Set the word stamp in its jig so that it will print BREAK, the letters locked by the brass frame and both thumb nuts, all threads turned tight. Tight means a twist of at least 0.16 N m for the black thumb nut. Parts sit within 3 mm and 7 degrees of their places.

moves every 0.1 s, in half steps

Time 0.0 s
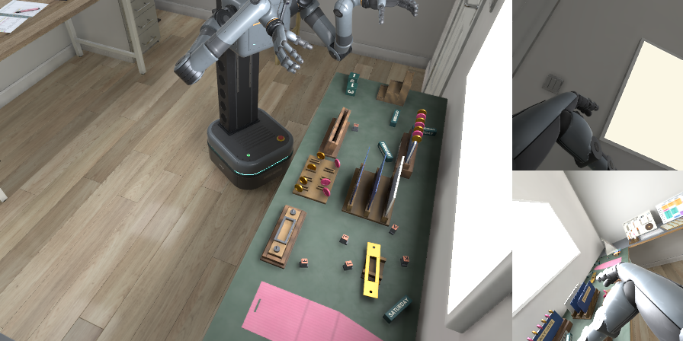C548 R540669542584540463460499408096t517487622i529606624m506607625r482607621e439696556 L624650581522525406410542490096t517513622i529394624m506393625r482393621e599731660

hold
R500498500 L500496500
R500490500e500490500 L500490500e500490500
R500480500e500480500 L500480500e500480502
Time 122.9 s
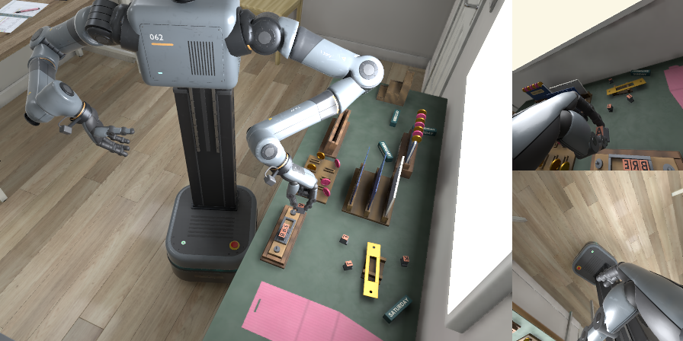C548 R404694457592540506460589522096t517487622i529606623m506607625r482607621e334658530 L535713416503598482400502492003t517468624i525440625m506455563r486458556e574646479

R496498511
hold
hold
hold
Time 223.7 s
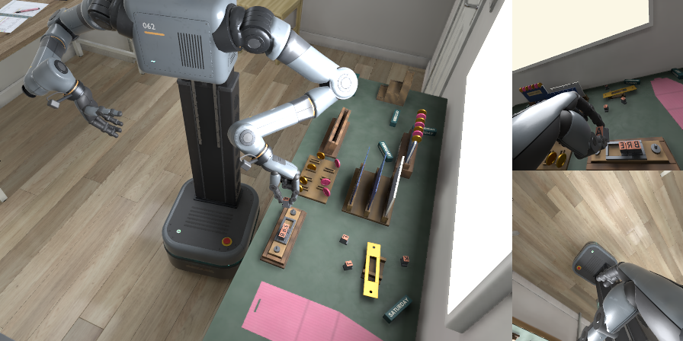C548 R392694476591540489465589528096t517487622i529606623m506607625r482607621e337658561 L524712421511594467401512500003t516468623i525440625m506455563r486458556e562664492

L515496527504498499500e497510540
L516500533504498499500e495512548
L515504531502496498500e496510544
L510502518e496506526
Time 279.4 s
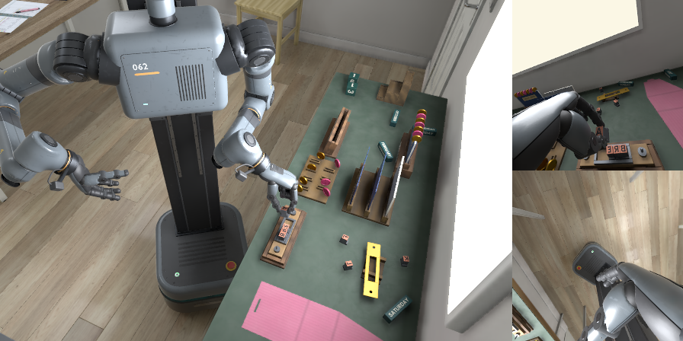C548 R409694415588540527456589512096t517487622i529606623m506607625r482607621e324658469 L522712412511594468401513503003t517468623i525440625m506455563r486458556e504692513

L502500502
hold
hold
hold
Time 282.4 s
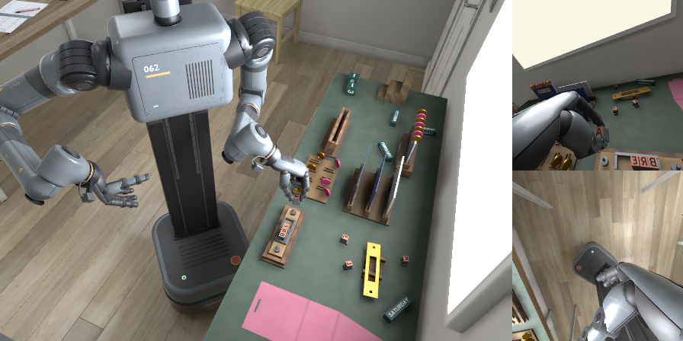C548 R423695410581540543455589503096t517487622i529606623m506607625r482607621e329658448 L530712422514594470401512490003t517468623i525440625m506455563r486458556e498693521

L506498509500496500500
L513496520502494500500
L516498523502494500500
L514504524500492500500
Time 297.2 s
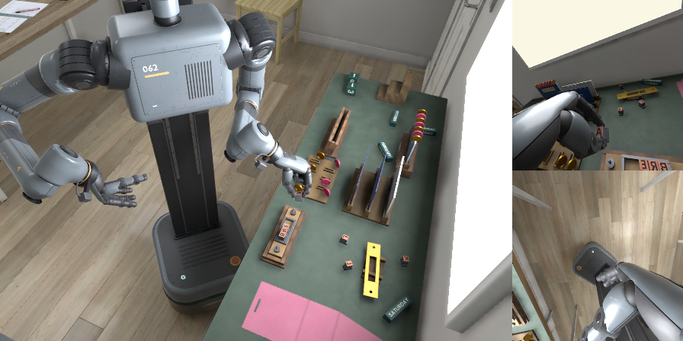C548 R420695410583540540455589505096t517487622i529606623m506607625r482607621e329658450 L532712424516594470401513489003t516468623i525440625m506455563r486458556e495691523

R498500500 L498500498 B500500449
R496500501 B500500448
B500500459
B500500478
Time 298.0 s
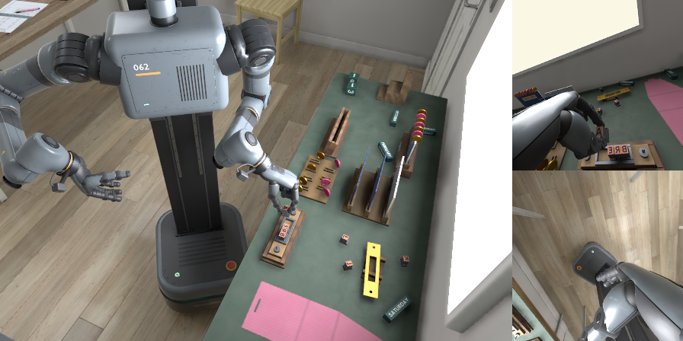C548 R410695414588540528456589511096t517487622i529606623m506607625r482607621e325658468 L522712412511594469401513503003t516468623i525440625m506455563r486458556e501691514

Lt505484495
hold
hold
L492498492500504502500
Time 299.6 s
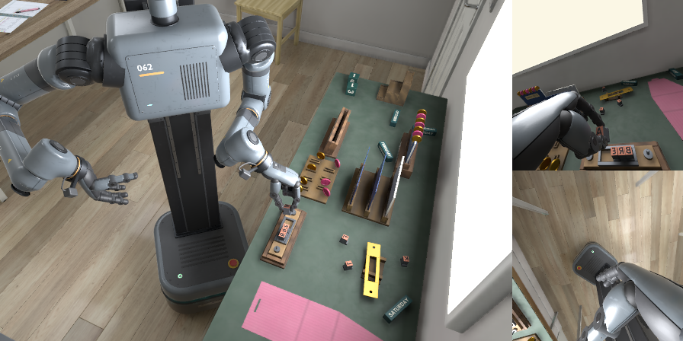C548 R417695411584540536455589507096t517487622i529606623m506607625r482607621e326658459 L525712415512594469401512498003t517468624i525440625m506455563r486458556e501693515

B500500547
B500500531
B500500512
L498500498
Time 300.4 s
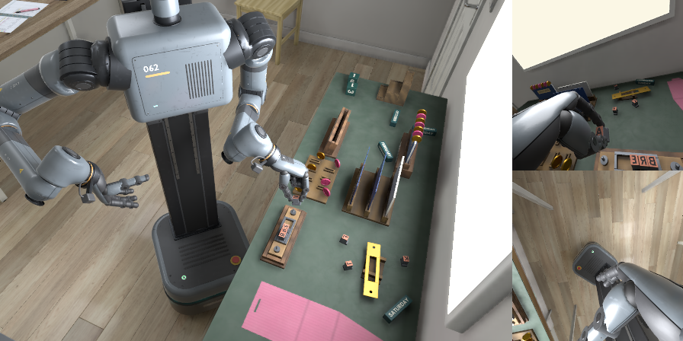C548 R423695410581540542455589504096t517487622i529606623m506607625r482607621e329658448 L530712422514594470401512491003t517468624i525440625m506455563r486458556e498693520

hold
L507498511500496500500
L513496520500494500500
L516498525500492500500
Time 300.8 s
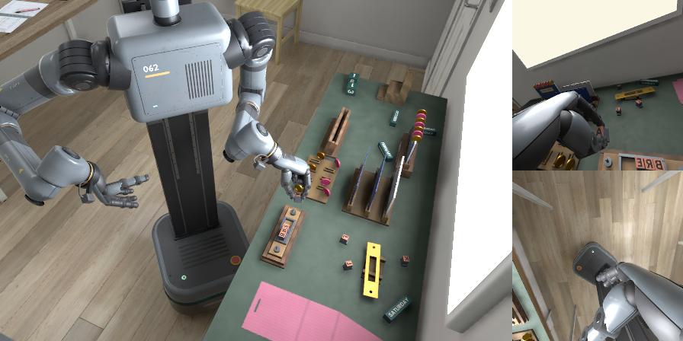C548 R423695410581540542455589504096t517487622i529606623m506607625r482607621e329658448 L532711425515594471401512488003t517468624i525440625m506455563r486458556e497692522

L516502523500492500500
L509504514
hold
hold
hold
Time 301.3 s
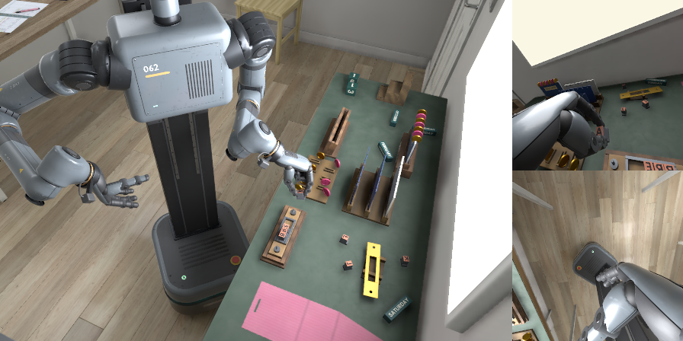C548 R423695410581540542455589504096t517487622i529606623m506607625r482607621e329658448 L534712427516594471402512485003t517468624i525440625m506455563r486458556e497691524

B500500495
B500500480
B500500461
R498500500 L498498498 B500500449
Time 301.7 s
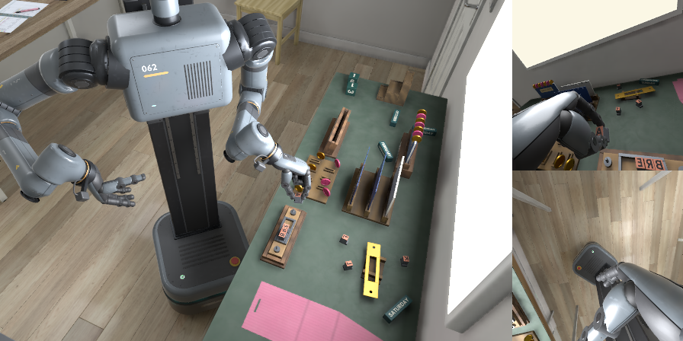C548 R419695411584540538455589506096t517487622i529606623m506607625r482607621e327658454 L531712422514594470401512491003t517468624i525440625m506455563r486458556e499691521

R496500501 B500500449
B500500460
B500500478
L502502502
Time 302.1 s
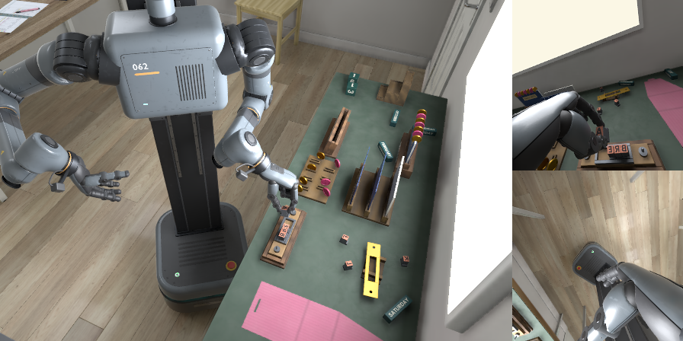C548 R409695414588540527456589512096t517487622i529606623m506607625r482607621e324658469 L521712411511594469401512503003t517468624i525440625m506455563r486458556e503691513

R504500499 L504502501
hold
hold
hold
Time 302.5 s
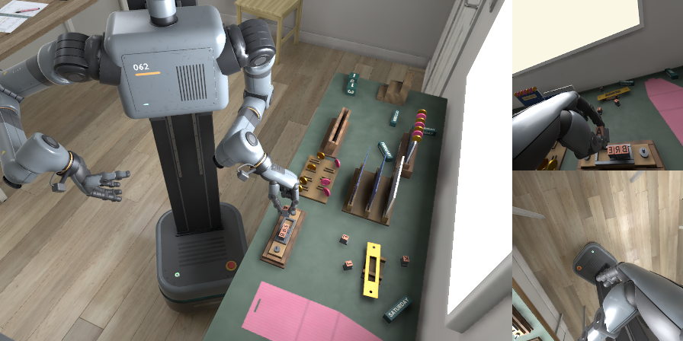C548 R410695414588540528456589511096t517487622i529606623m506607625r482607621e325658468 L522712412511594469401512502003t517468624i525440625m506455563r486458556e503691514

hold
hold
L492498492500504500500
L484496483502506500500
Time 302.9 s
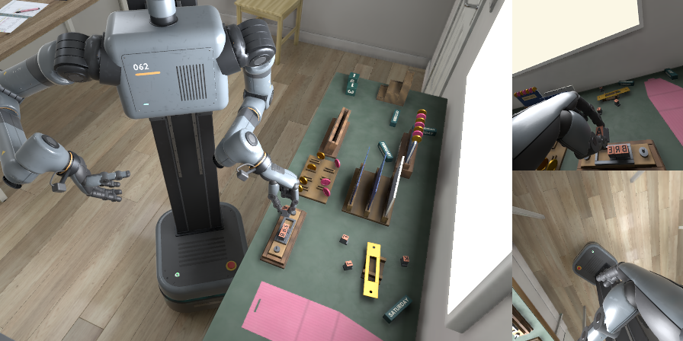C548 R410695414587540528456589511096t517487622i529606623m506607625r482607621e325658468 L522712411510594469401512504003t517468624i525440625m506455563r486458556e503692513

L481498478500506500500
L481502480498508500500
L487504489
hold
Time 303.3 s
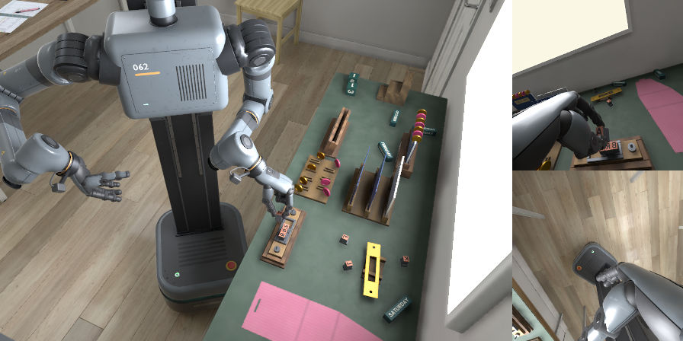C548 R410695414588540528456589511096t517487622i529606623m506607625r482607621e325658468 L518712407509594468401512508003t517468624i525440625m506455563r486458556e502693510

hold
hold
Lt502484495 B500500502
B500500512
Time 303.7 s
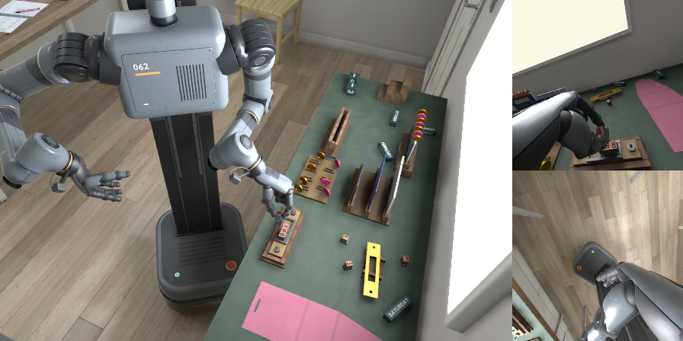C548 R410695414588540528456589511096t517487622i529606623m506607625r482607621e325658468 L518712407509594468401512508003t517468623i525440625m506455563r486458556e502693510

B500500529
R502500500 L502500502 B500500546
B500500552
B500500547
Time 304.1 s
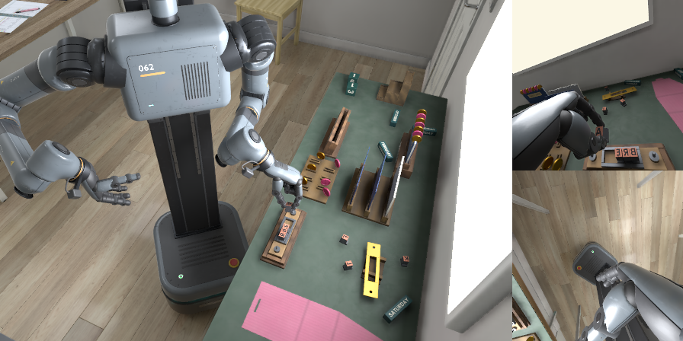C548 R418695411584540538455589506096t517487622i529606623m506607625r482607621e327658455 L527712417513594469401512496003t515468623i525441625m506455563r486458556e499693518

B500500532
hold
L498498498
hold
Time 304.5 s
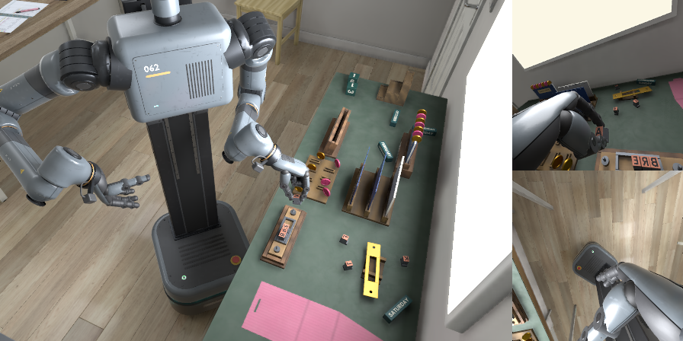C548 R423695410581540543455589503096t517487622i529606623m506607625r482607621e329658448 L530712422515594470401512491003t515468623i525441625m506455563r486458556e497693521

hold
Lt505485495
hold
hold
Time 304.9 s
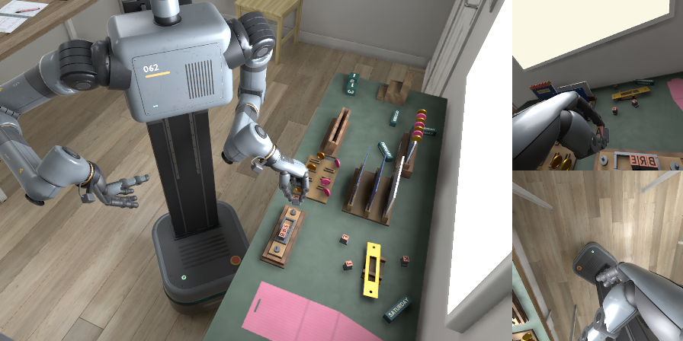C548 R423695410581540542455589504096t517487622i529606623m506607625r482607621e329658448 L530712422514594470401512491003t516468623i525440625m506455563r486458556e497693520

L500500502
L507498511500496500500
L513496520500494500500
L516498523500492500500
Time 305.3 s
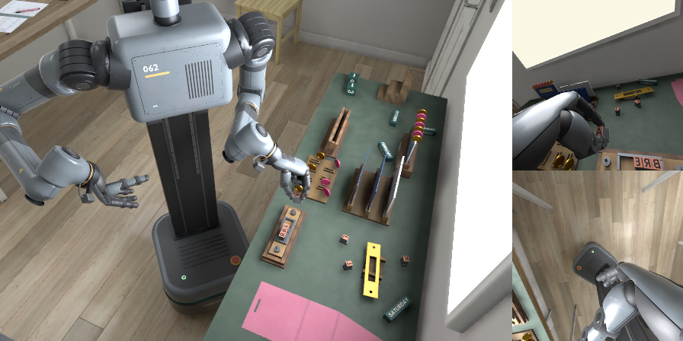C548 R422695410581540542455589504096t517487622i529606623m506607625r482607621e329658448 L532711424515594470401512489003t516468623i525441625m506455563r486458556e497692522

L516504523500492500500
L509502514
L503500505
hold
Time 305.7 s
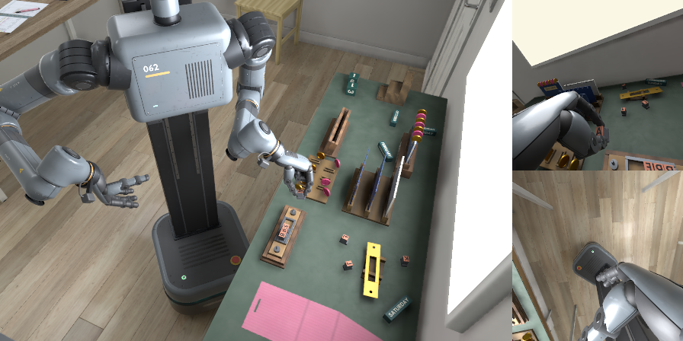C548 R423695410581540542455589504096t517487622i529606623m506607625r482607621e329658448 L534712427516594471402512485003t516468623i525441625m506455563r486458556e496691524

hold
B500500498
B500500488
B500500471
R498500500 L498500498 B500500454
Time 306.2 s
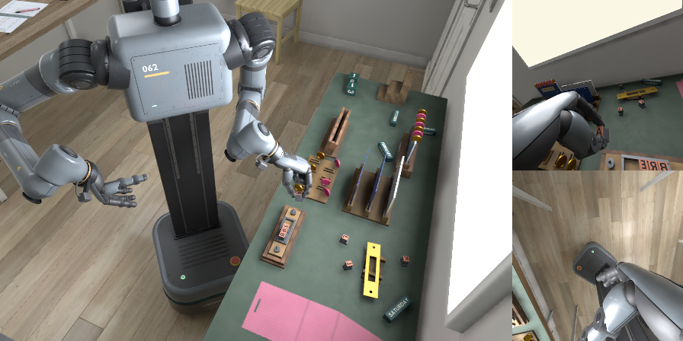C548 R420695410583540539455589505096t517487622i529606623m506607625r482607621e328658452 L532712424515594470401512489003t516468623i525441625m506455563r486458556e497691522

B500500447
B500500453
B500500469
B500500488
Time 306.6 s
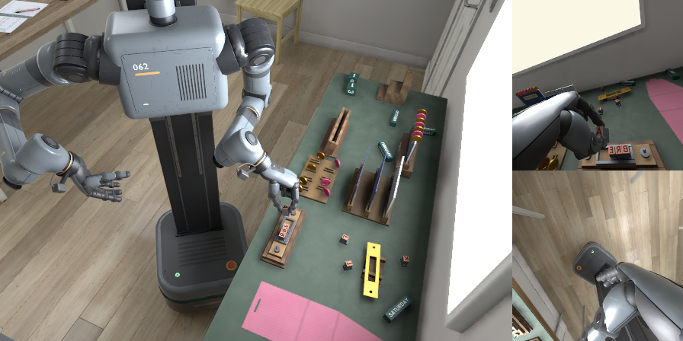C548 R409695414588540527456589511096t517487622i529606623m506607625r482607621e325658469 L522712412511594468401512503003t516468623i525441625m506455563r486458556e502691514

R504500499 L504500501
hold
hold
L498500500
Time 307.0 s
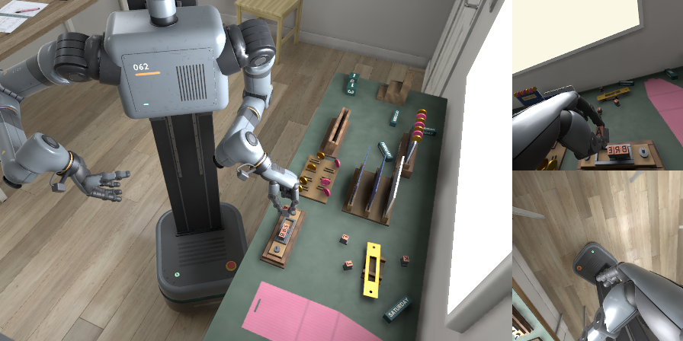C548 R410695414588540527456589512096t517487622i529606623m506607625r482607621e325658468 L522712412511594468401512503003t516468623i525441625m506455563r486458556e502691514

hold
hold
L500500498
L492498492500504500500
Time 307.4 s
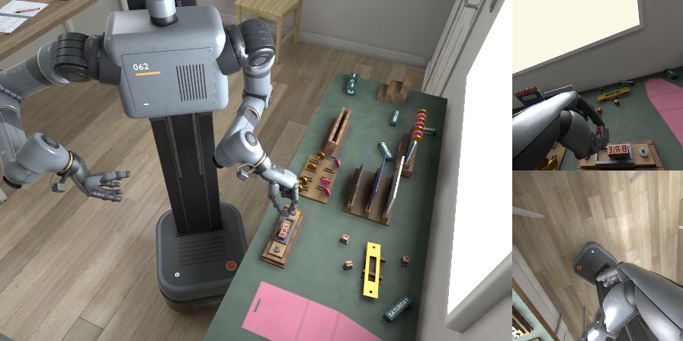C548 R410695414588540528456589511096t517487622i529606623m506607625r482607621e325658468 L522712412511594468401512503003t516468623i525441625m506455563r486458556e502691514

L484496483502506500500
L481500480502506500500
L481502480498506500500
L489502488498506500500
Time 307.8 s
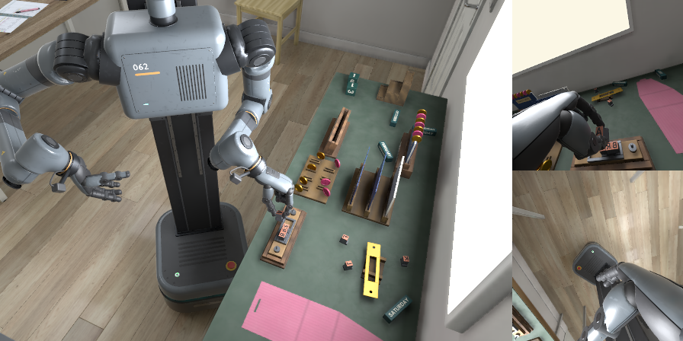C548 R410695414588540527456589512096t517487622i529606623m506607625r482607621e325658468 L518712407509594468401512508003t516468623i525441625m506455563r486458556e501693511

hold
hold
hold
B500500502
B500500512
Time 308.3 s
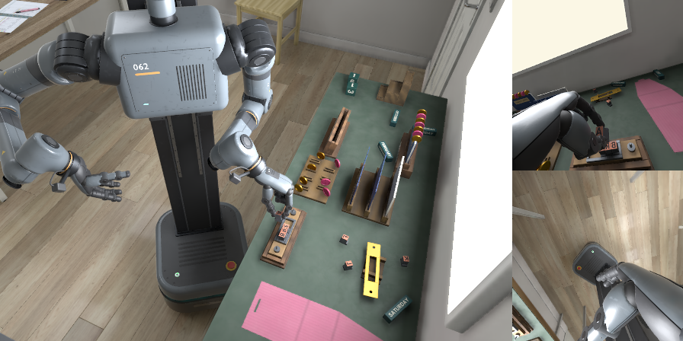C548 R410695414588540528456589511096t517487622i529606623m506607625r482607621e325658468 L518712407509594468401512508003t516468623i525441625m506455563r486458556e502693511

B500500529
R502500500 B500500546
L502500502 B500500553
B500500547
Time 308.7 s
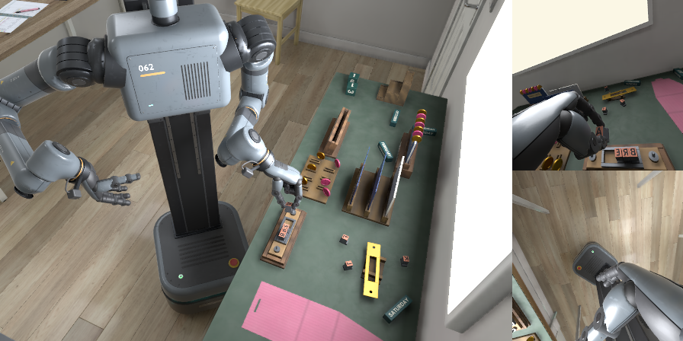C548 R418695411584540538455589506096t517487622i529606623m506607625r482607621e327658455 L526712417513594469401512497003t516468623i525441625m506455563r486458556e498693518

B500500532
hold
L498500498
hold
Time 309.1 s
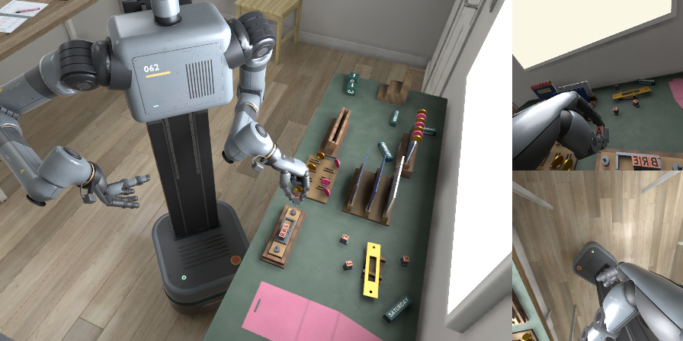C548 R423695410581540543455589503096t517487622i529606623m506607625r482607621e329658448 L530712422514594470401512491003t516468623i525441625m506455563r486458556e496693521

hold
hold
hold
hold
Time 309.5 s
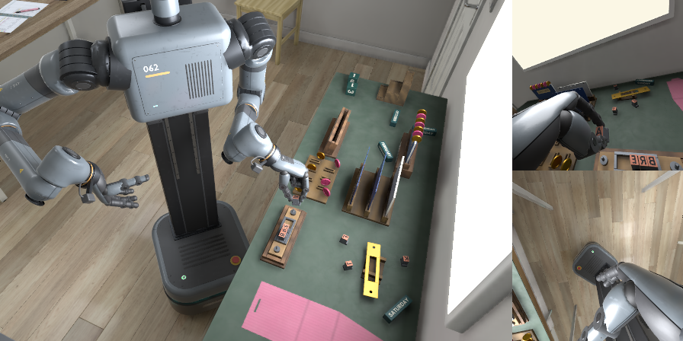C548 R423695410581540542455589504096t517487622i529606623m506607625r482607621e329658448 L530712422514594470401512491003t516468623i525441625m506455563r486458556e496693521

L500500502
L507498511500496500500
L513496520502494502500
L516498523502492500500
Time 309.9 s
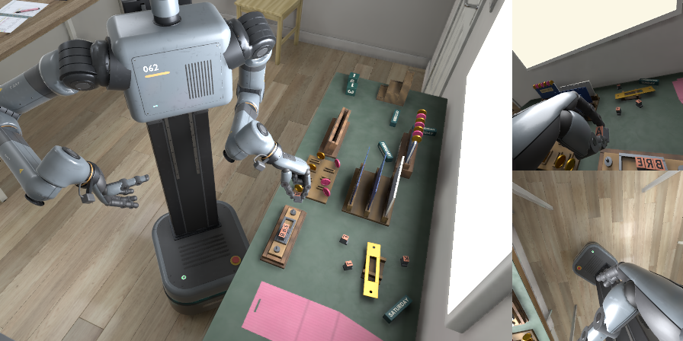C548 R423695410581540542455589504096t517487622i529606623m506607625r482607621e329658448 L532711425515595471401512488003t516468623i525441625m506455563r486458556e496692522

L516502523500492498500
L509502514
hold
hold
L500500500
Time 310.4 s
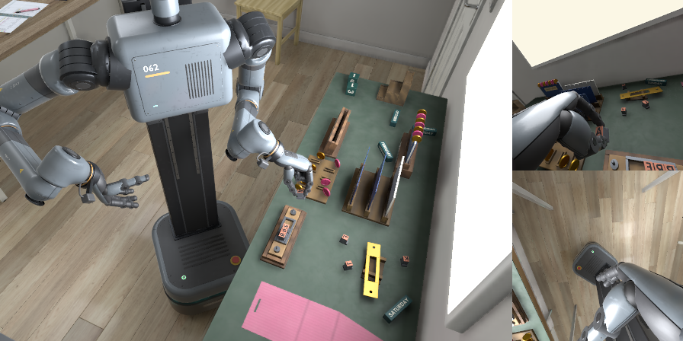C548 R423695410581540542455589504096t517487622i529606623m506607625r482607621e329658448 L534712427517594471402513485003t516468623i525441625m506455563r486458556e495691524

B500500498
B500500488
B500500471
R498500500 L498500498 B500500455
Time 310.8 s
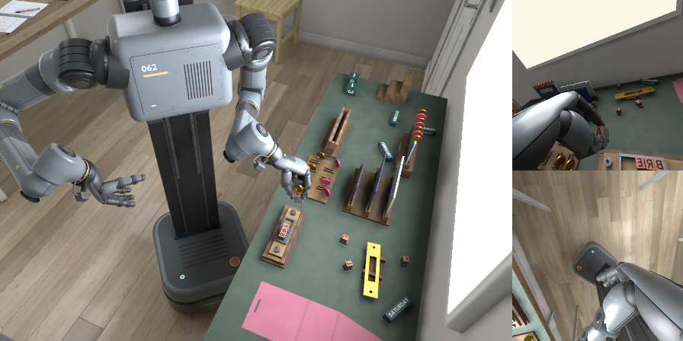C548 R419695411584540538455589506096t517487622i529606623m506607625r482607621e328658452 L531712422515594470401513491003t516468623i525441625m506455563r486458556e497691522

B500500448
B500500453
B500500468
hold
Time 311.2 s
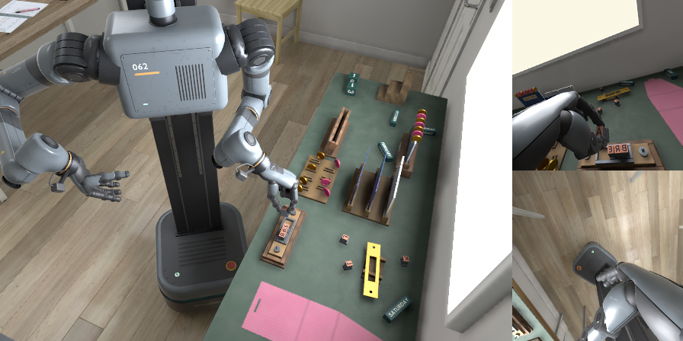C548 R409695414588540527456589512096t517487622i529606623m506607625r482607621e325658469 L521712412511594469401513503003t516468623i525441625m506455563r486458556e501691514

R504500499 L504500501
hold
hold
hold
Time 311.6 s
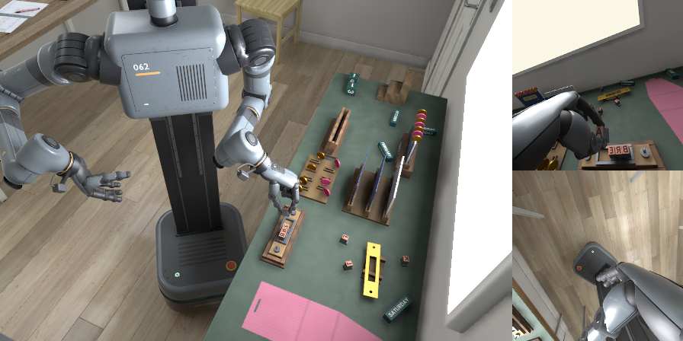C548 R410695414588540528456589511096t517487622i529606623m506607625r482607621e325658468 L522712412511594469401513502003t516468623i525441625m506455563r486458556e501691514

hold
hold
L500500498
L492498492500504500500
L484496483500506502500
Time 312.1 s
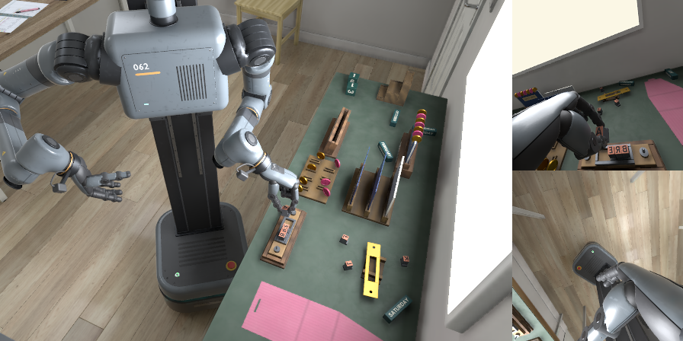C548 R410695414587540528456589511096t517487622i529606623m506607625r482607621e325658468 L522712411511594469401513504003t516468623i525441625m506455563r486458556e501691514

L481500480500506502500
L481504480500508500500
L489502486
L497500497
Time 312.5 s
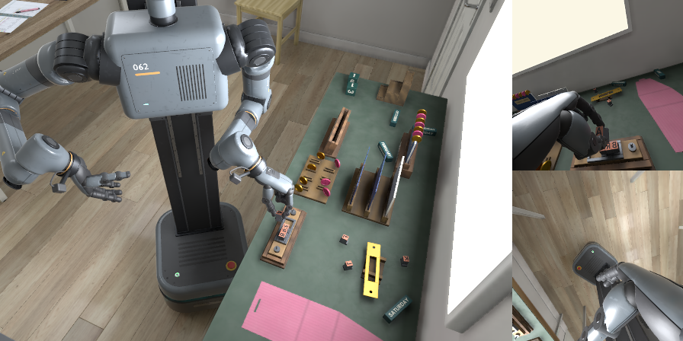C548 R410695414588540528456589511096t517487622i529606623m506607625r482607621e325658468 L518712407509594468401512508003t516468623i525441625m506455563r486458556e501693510

L500500500498500500500
hold
hold
B500500502
